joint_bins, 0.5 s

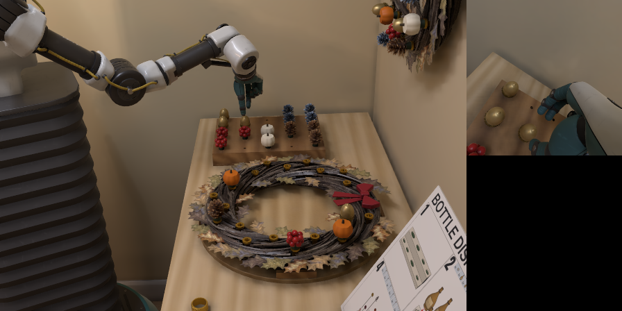R joints 42 -10 63 22 -83 -53, 604 -54 72, 0 0 -100, 50 87 0, 37, tips 15 22 124, 24 73 125, 6 73 125, -10 40 66, -22 39 60. Torso joints 416. Base. Camera 30 -1437 721, 31 82 -47, 92 -39 -6

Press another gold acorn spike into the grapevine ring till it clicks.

127 130 108 131 146 119 91 127 123 129 128 129 129 128 129 129 128 128 129 128 128 128 128 128 128 128
